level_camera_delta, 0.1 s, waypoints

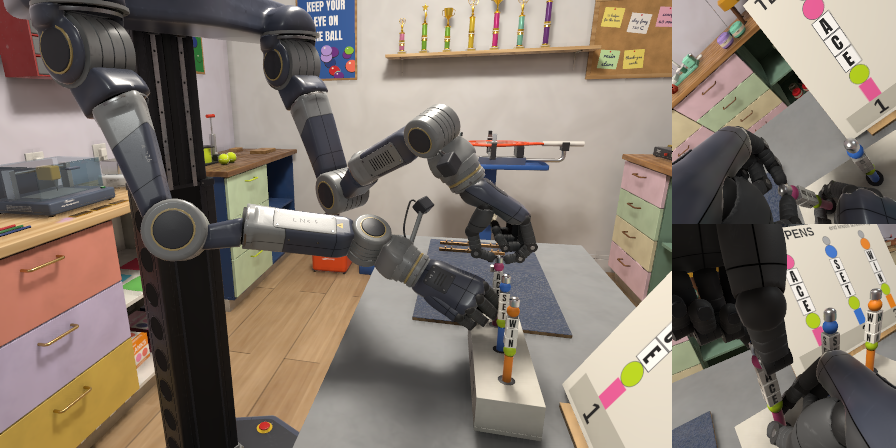R 253 335 638, 71 66 24, 42 -14 -89, 0, tips 15 35 124, 16 57 126, 7 44 64, -10 42 57, -22 42 52. L 256 255 645, 0 100 -1, -97 0 25, 5, tips 19 -32 107, 18 -59 109, 6 -45 79, -10 -41 70, -22 -39 63. Base. Camera 412, 0 28 96, 100 2 0

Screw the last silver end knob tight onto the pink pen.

R499499500t501508498i501491497m500500500r501499500l501499500 L500500500500500500495t499497499i501504499m500500500r500500500l500500500 B500500500
